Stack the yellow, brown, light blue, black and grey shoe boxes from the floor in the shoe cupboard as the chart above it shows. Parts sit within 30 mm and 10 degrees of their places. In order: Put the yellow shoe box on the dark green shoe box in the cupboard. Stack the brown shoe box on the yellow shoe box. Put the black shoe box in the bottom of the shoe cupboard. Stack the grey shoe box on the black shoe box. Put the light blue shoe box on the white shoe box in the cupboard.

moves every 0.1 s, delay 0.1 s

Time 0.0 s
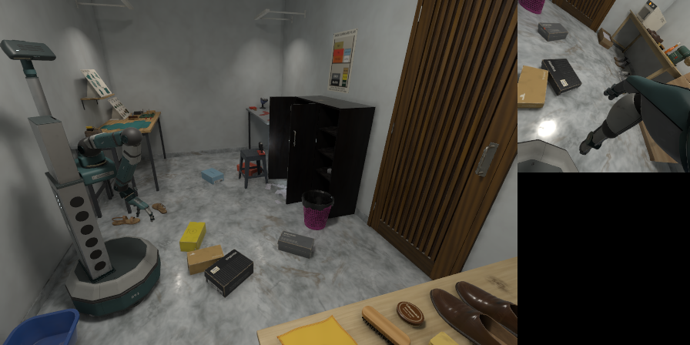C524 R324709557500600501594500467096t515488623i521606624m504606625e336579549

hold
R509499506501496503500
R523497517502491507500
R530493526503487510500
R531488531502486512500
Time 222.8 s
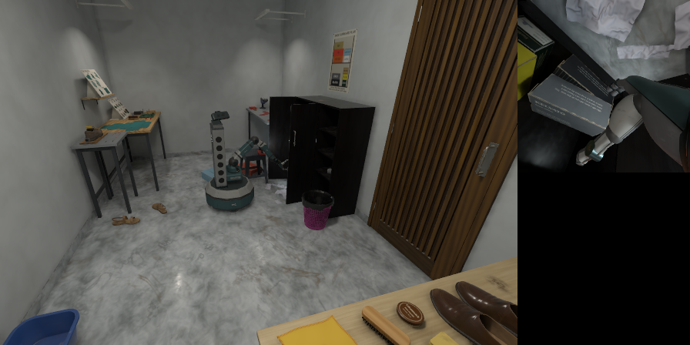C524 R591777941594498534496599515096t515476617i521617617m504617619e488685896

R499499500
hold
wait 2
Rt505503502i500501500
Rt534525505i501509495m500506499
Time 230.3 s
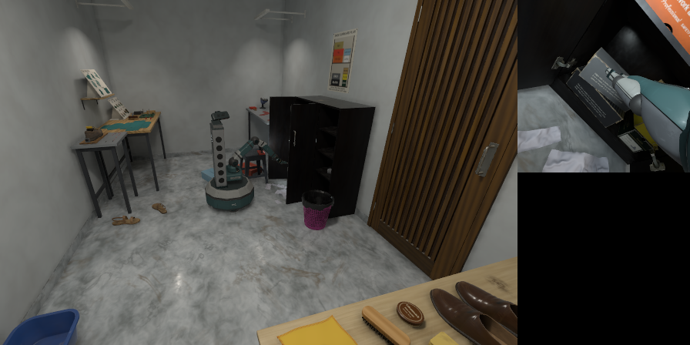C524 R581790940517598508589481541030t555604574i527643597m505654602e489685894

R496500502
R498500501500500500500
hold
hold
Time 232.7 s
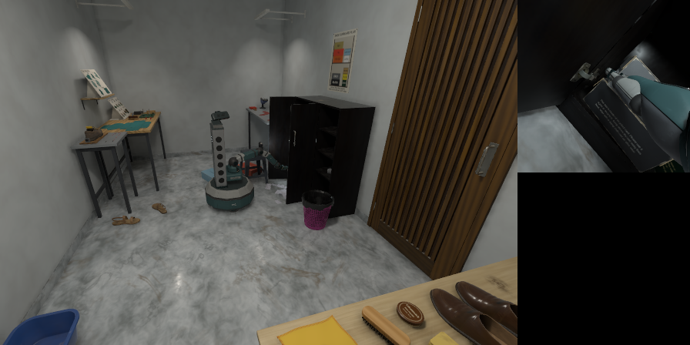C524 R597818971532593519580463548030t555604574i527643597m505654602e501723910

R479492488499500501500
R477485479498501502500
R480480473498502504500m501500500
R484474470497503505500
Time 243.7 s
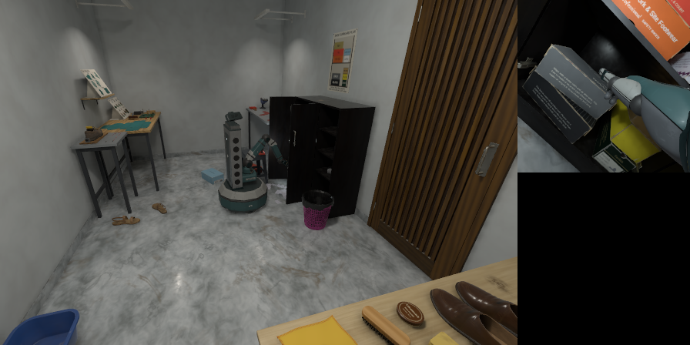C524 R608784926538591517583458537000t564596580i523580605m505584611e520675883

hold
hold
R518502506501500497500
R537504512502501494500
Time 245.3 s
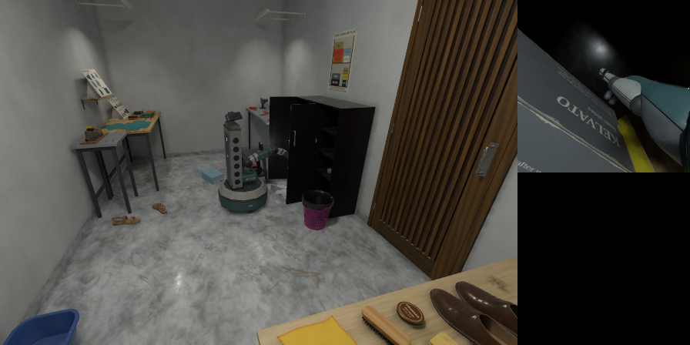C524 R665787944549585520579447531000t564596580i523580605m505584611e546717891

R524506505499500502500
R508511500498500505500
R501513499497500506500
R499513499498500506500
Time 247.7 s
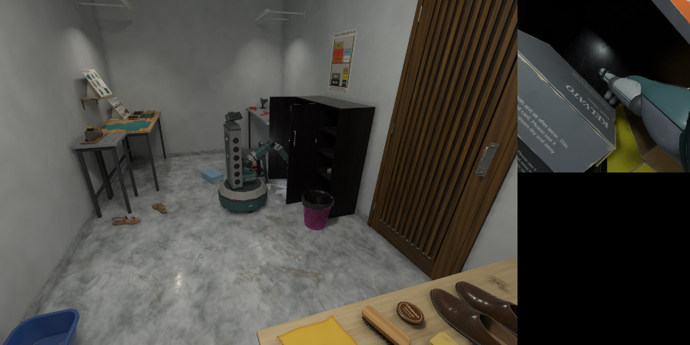C524 R633785933545587519581451534000t564596580i523580605m505584611e532688886

R450499490499498504500
R451499490498498504500
R456499490
R464499491499499503500
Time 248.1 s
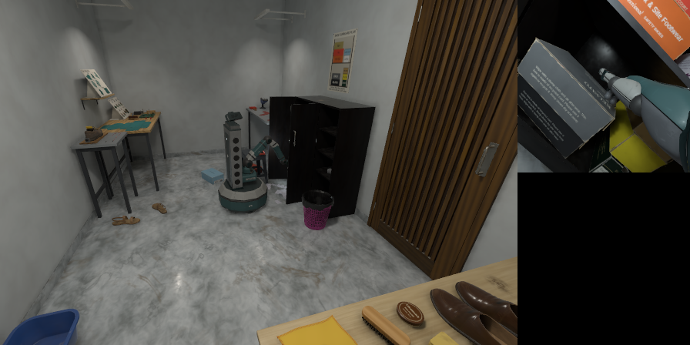C524 R614784929541589518581455536000t564596580i523580605m505584611e525680885

R474499494499499503500
R484500497
R491501499
R496500499
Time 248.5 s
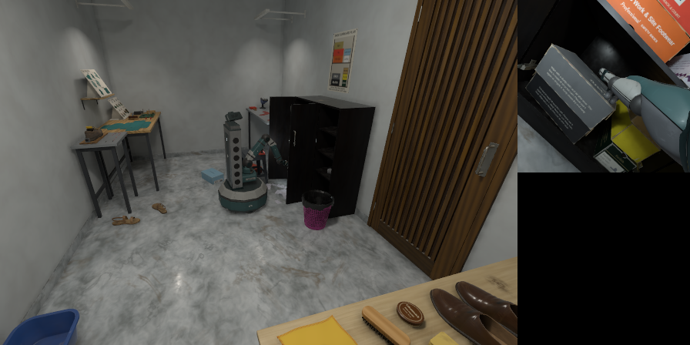C524 R604784926539590518582457537000t564596580i523580605m505584611e519674883

hold
R499500500
hold
R500500500
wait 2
Ri500501500
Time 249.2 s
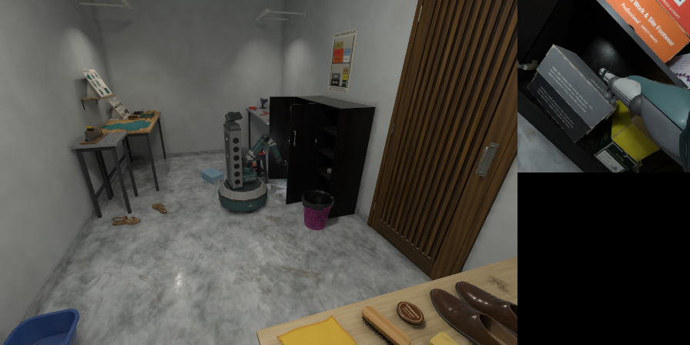C524 R604784926539590518582457538000t564596580i523580605m505584611e519674883

Rt499501499i500507504m500503503
Rt497503497i501528509m500520509
Rt495505496i502545503m500542508
Rt492507496i503550488m500556492
Rt497504497i502533484m500542485
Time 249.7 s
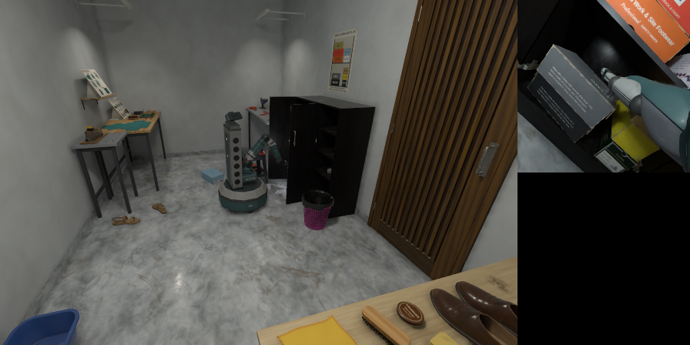C524 R604784926539590518582457538000t561599577i524609614m505607621e519674883

Rt496503499i501515488
Ri500505495m500508493
Rt498501500i500502498m500505495
R498503499
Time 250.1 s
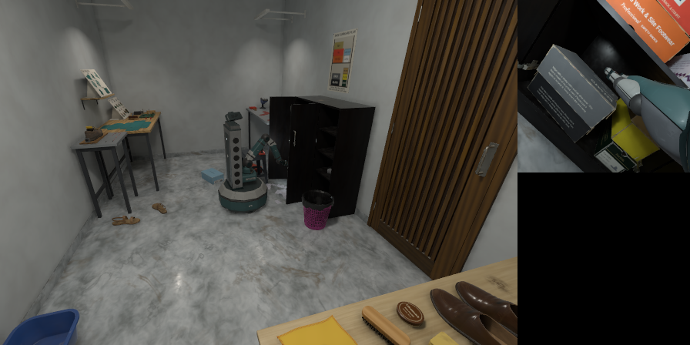C524 R604784926539590518582457537028t556604575i526643598m505650606e519674883

R488517494499500501500
R478532489499500502500
R475540488499500502500
R477543488499500502500t501500500
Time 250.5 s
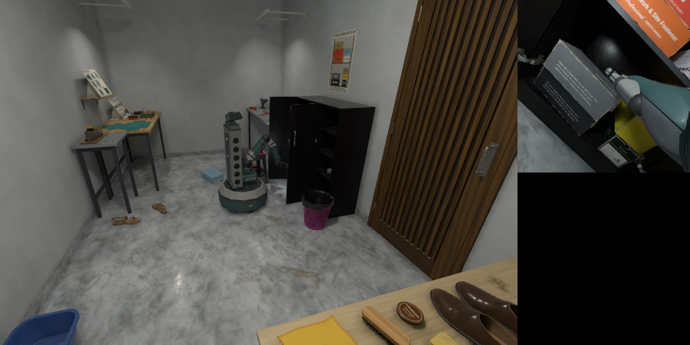C524 R599791924538591517583459538029t556604574i526644597m505653602e521676884

R486547489499501502500
R495549491t499500500
R503550493500502501500t497501500
R509549494500502501500
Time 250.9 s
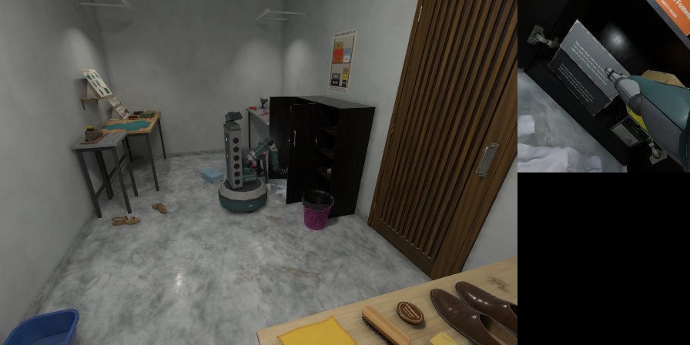C524 R592814919535592515584461537030t557603574i526644597m505653602e535692889

R513549495500502501500t499500500
R515546496500502500500t501500500
R516537498
R518526500500501500500t501500500
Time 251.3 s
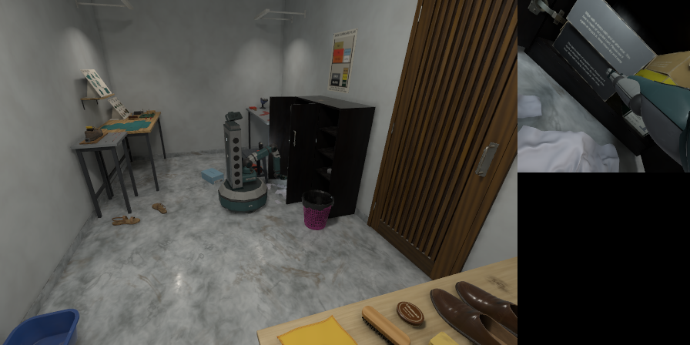C524 R597832917535593515586462535029t554604574i526644597m505653602e542707890

R520515503
R521508504500501500500t501500500
R518503503t499500500
R514501501
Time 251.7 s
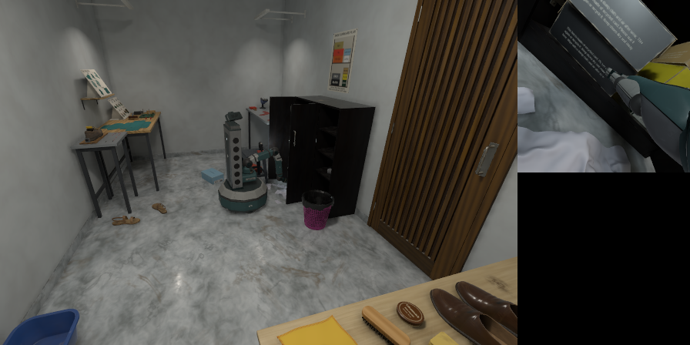C524 R606840918535593514586463534030t556604574i526644597m505653602e546716890

R512499501t497501500
R511499501t501500500
R511500501500501500500t500501500m500501499
R507499500t502499500
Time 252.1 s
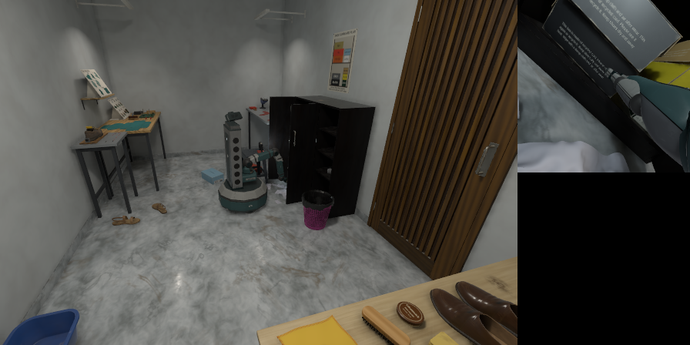C524 R611840919535593513587462533029t555604574i526644597m504653603e546718890

R487495498500499500500
R466489494499499501500t500499500
R458483494499498502500t499500500
R458478495499498502500
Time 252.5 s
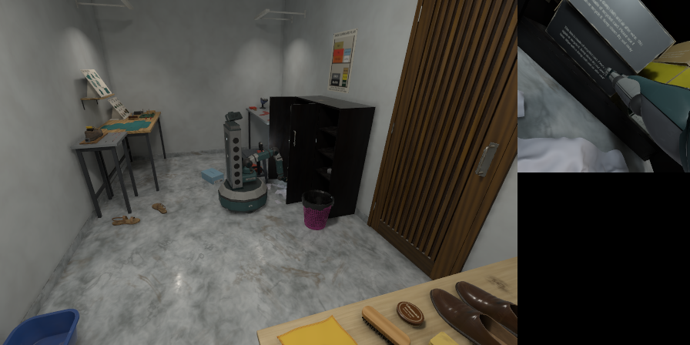C524 R606838917534593513587463534030t556604574i526644597m504653602e545714890

R464469499499497503500
R471459504498497505500
R478453507498497506500
R482450508498497506500
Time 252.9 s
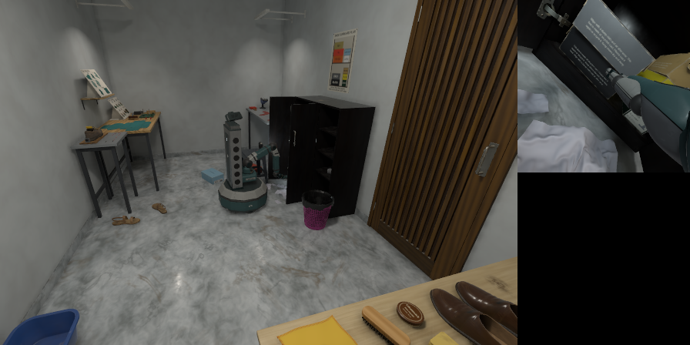C524 R591825917530594513587467538030t555604574i526644597m504654602e538698890

R483450509497497506500
R484450509497497506500
R486455508498497505500
R488462507498498504500
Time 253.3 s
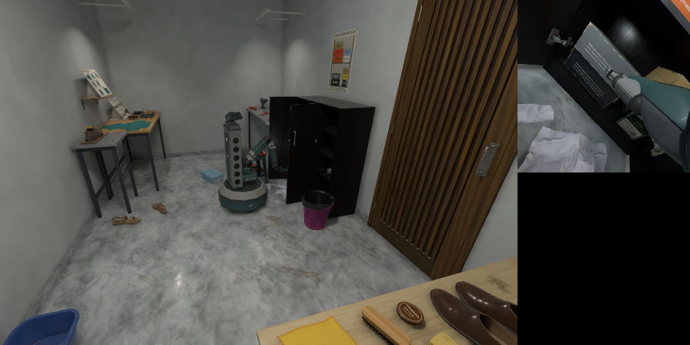C524 R583804920522597511587476543030t555604574i526644597m504654602e521677886

R491474505499498503500
R494483503499499502500
R497492502
R499496501
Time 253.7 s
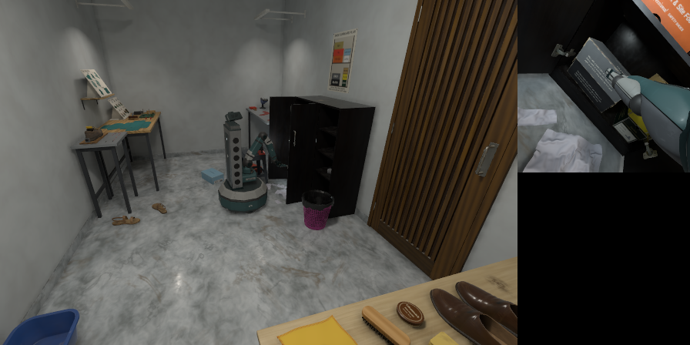C524 R579792922518598509587480545030t555604574i526644597m504654602e510668882

hold
R499499500
hold
hold
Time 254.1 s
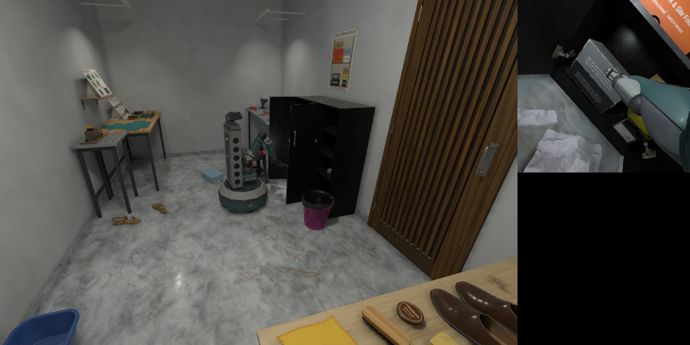C524 R578791922517598509587481545030t555604574i526644597m504654602e509667881

hold
R512517500501501497500
R524535499503503494500
R529543497504503493500
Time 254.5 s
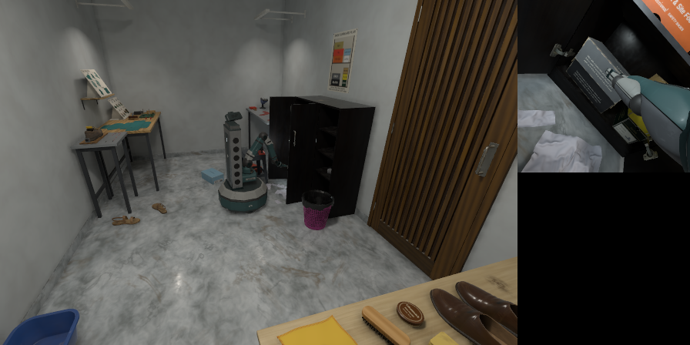C524 R582796922520598510587478544030t555604574i526644597m504654602e512669883

R529541496504503492500
R528538496503503493500
R528533497503503494500
R525524499502502495500
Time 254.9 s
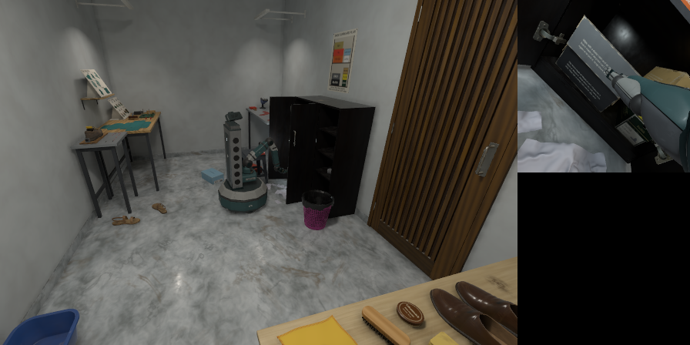C524 R594812921530595514586467539030t555604574i526644597m504654602e530686888

R522514501501501496500
R519507501501501498500
R517504501501501499500
R514502502
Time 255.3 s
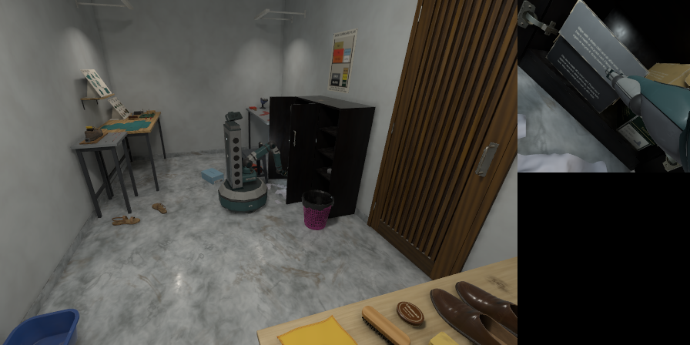C524 R603818922534593514586463536030t555604574i526644597m504654602e537696889

R512501502
R512499501500501500500
R508498501
R489494498500499501500
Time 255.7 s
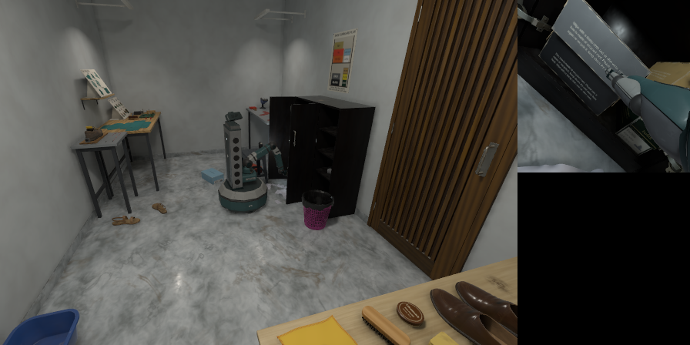C524 R609818922534593514586463535030t555604574i526644597m504654602e538698889

R471489495499498501500
R463484495499498503500
R463481496498498504500
R464475497498497505500
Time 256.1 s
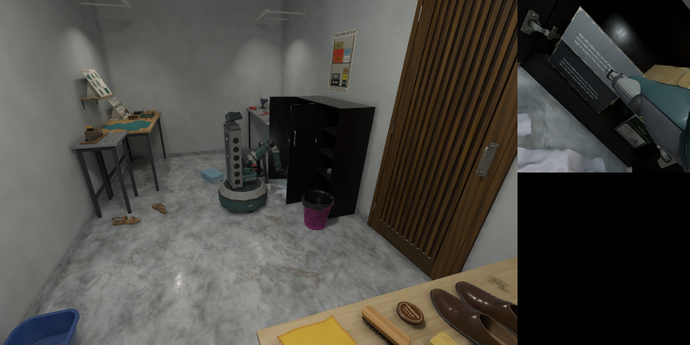C524 R597813921531594514586466538030t555604574i526644597m504654602e534691888

R465471499497497507500
R467468501497497508500
R469467501496497508500
R473469501497497507500
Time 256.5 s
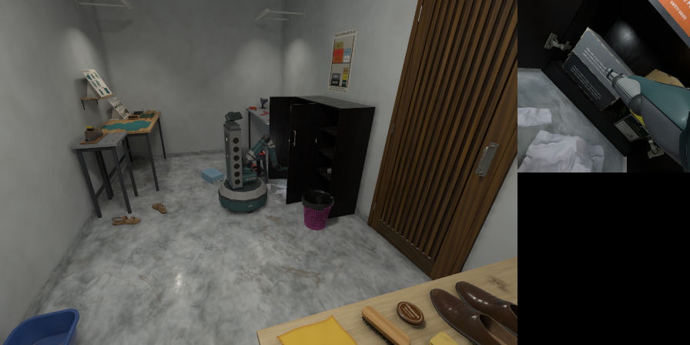C524 R582801920522597511587475543030t555604574i526644597m504654602e521676885

R477474501497498506500
R484482500498498504500
R490489500499499503500
R494494501
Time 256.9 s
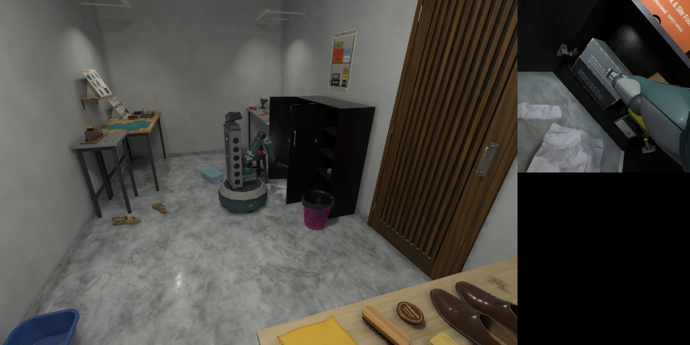C524 R573791920515598508587483546030t555604574i526644597m504654602e508666881

R497497501
hold
hold
hold
R491486488494501510500
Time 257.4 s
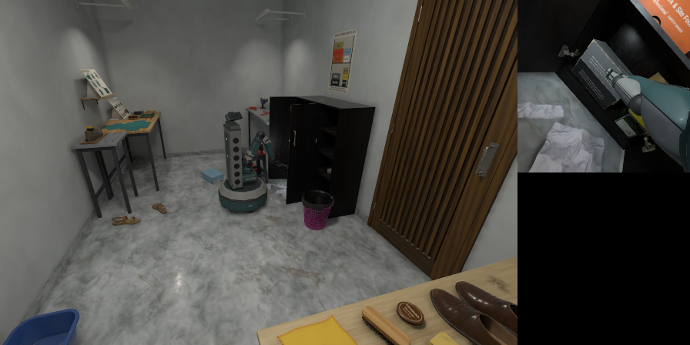C524 R572790920514599508587484546030t555604574i526644597m504654602e506665880

R483473476490503520500
R479466472489504523500
R478467472488504524500
R477467472488504525500
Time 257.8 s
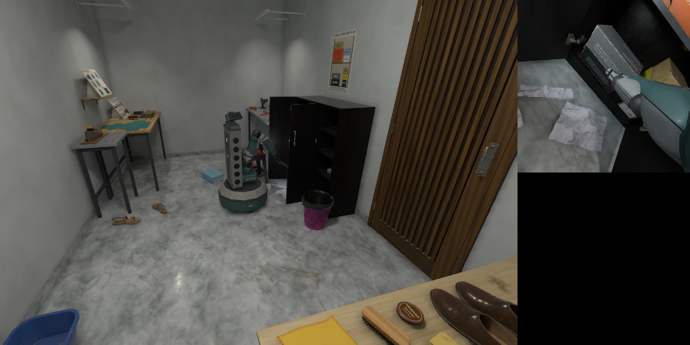C524 R563778909483598493589518542030t555604574i526644597m504654602e492658871

R476468472489504525500
R476468473489504525500
R476469474489504525500
R475469475490504526500
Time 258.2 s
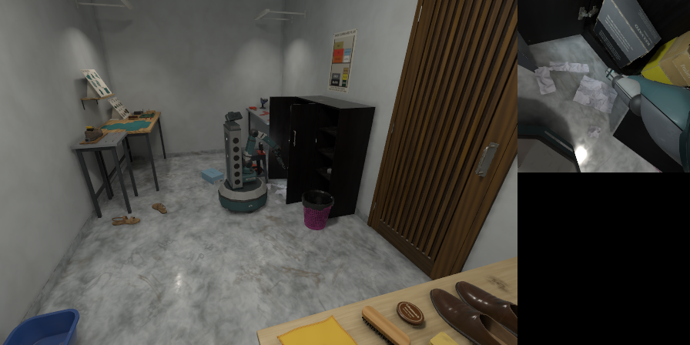C524 R552766898453587481580550532030t555604574i526644597m504654602e487656868

R476472477491504524500
R485482486494503516500
R494493496
hold
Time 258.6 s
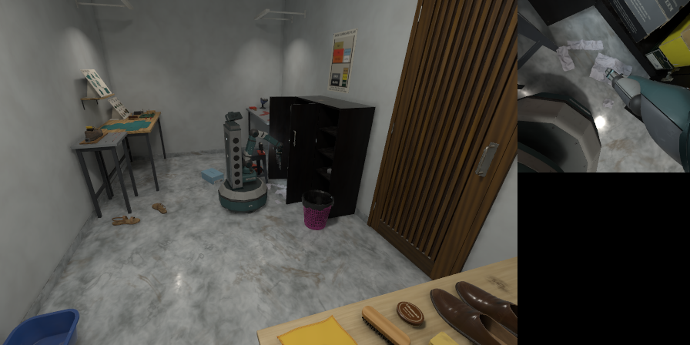C524 R543755890431569476565573522030t555604574i526644597m504654602e488656867

R500500500
hold
R500500500 B495500505
B485500515
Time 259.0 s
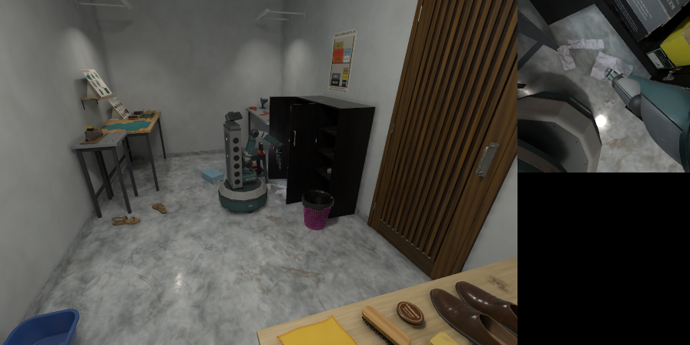C524 R543755891431568476564573522030t555604574i526644597m504654602e488656867

B473499527
B463499537
B455498545
R499500501 B448497553
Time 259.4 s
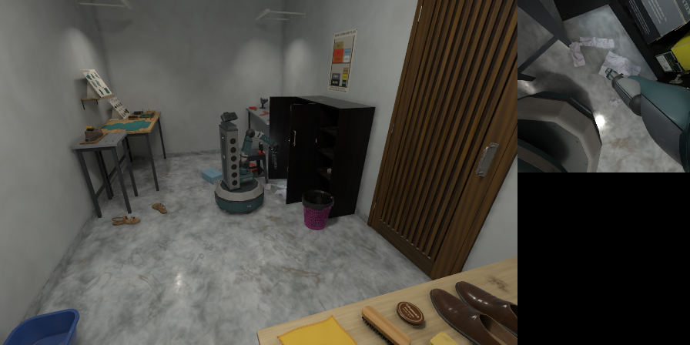C524 R528755893433568470562573528030t555604574i526644597m504654602e478656865

B441497559
B436496562
B433496566
B432496567
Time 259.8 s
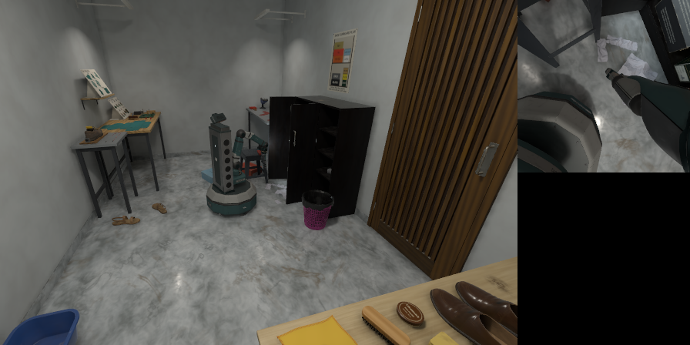C524 R492755894441568457555573540030t555604574i526644597m504654602e446656856

B433496565
B435496564
B440496559
B446497553
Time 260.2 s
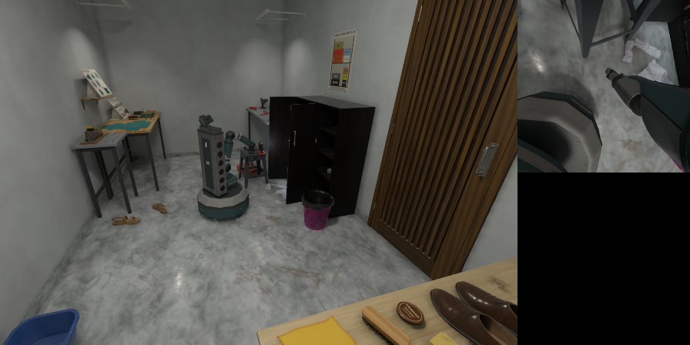C524 R462755889449568447547573549030t555604574i526644597m504654602e427656845

B454498545
B463498536
R501500500 B473499527
B483499515
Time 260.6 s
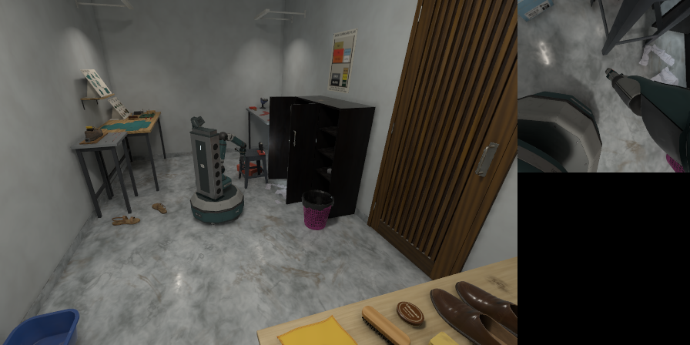C524 R440755882457568441541573555030t555604574i526644597m504654602e410656832

R502500499 B494499507
B499499512
B501499526
R499500501 B500499543
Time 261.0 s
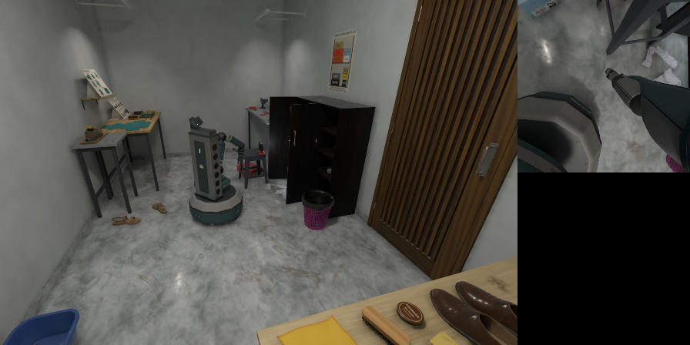C524 R437755881459568440539573556030t555604574i526644597m504654602e406656829

R499500501 B500499556
B500499565
R499500500500499500500 B501499569
B501499569
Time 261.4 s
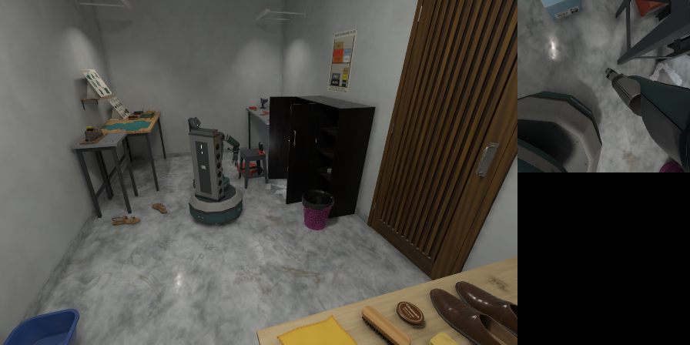C524 R422755889470568433528573562030t555604574i526644597m504654602e402656832

B500499564
B500499554
B500499540
R501500500 B501499525
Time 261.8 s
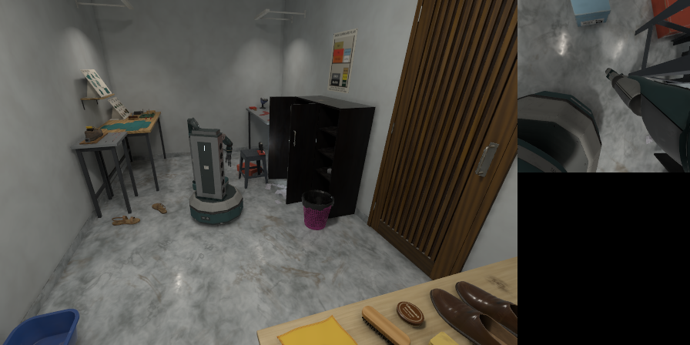C524 R405755893483568429516573566030t555604574i526644597m504654602e395656834

hold
R502500500500501500500
hold
hold
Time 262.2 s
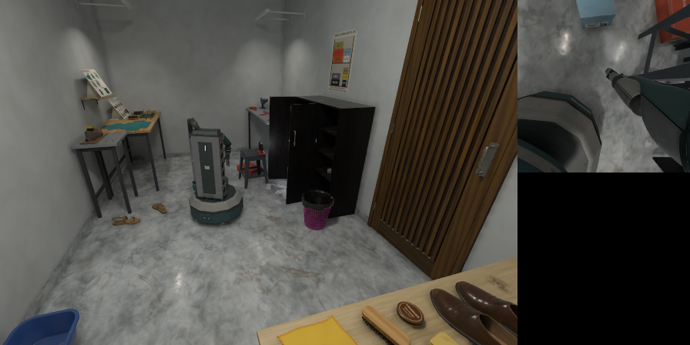C524 R403755894484568429515573567030t555604574i526644597m504654602e394656835

hold
Rt502500500 B500500500
Rt519487505i499497502m500498501
Rt530457520i497493506m500495503
Rt517424535i496490508m500485506
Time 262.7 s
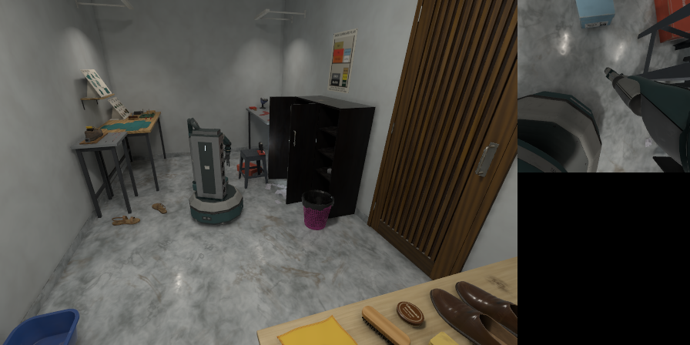C524 R403755894484568429515573567032t561601575i526643598m504653602e394656835

Rt479402536i496490507m500481505
Rt437404515m500487502
Rt442434497m500494499
Rt464466488m500497499
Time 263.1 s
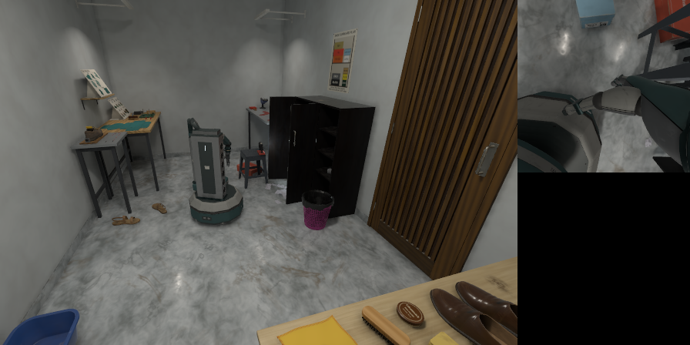C524 R403755894484568429515573567096t554498619i522631607m504633609e394656835

Rt486487492
Rt498495495
R500500501t497501499i500498502m500498502
R498506508502506498500t497504502i500497502m500499501
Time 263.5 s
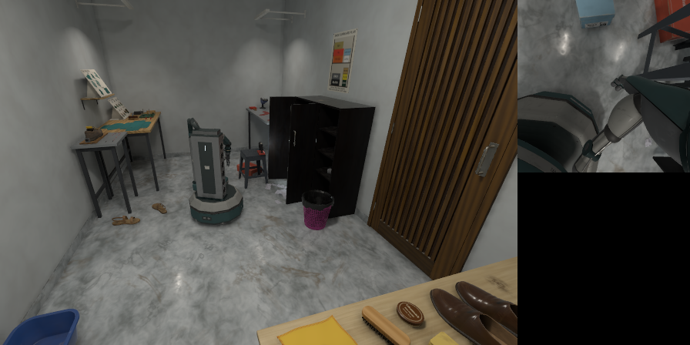C524 R403755894484568429515573567096t518464608i521630607m505630608e394656835

R496514518505513497500t497502501i500497502m500498502
R494519523507516496500t499504503i500496503m500498501
R493520524507517497500t500500501i500499502m500498502
R492520524508517497500t500503502i500499500m500499500
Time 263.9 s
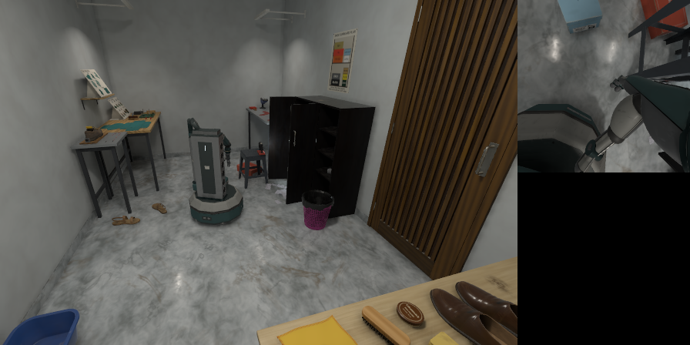C524 R401761901476573436528568567096t515467609i521626610m505628610e394657838

R491520524508517498500t500510506i500493503m500495502
R490520524508517498500t500503503i500496503m500496504
R489520524509517499500t500501502
R489520523509517500500t500499500i500500502m500498504
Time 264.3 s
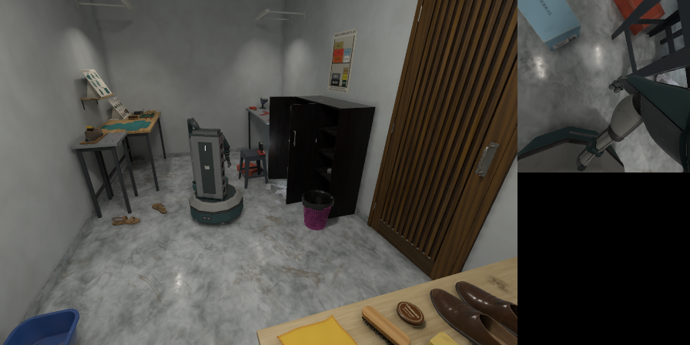C524 R397770912464580452547560565096t515473614i521621613m505624612e394659845

R488521523509517500500t500501501i500497503m500495504
R486521524509516501500t500502501i500496503
R485521524509516502500t500503502i500494504m500495504
R485522524509517503500t500503502
